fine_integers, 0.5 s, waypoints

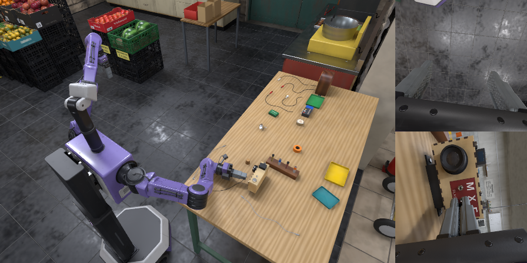R 503 -568 63, 33 -94 -4, 2 -4 100, 7. L 424 419 404, 0 0 -100, 0 100 0, 94. Base. Camera -228 -922 1203, 52 48 -70, 63 -77 -6
50322,-56826,6315,15978,2779,2592,655,42353,41889,40446,17,31403,6,9400,0,0,0

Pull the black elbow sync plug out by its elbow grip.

50335,-56518,6297,15986,2762,2601,37,42334,41912,40429,4,31409,-2,9400,-1,0,1
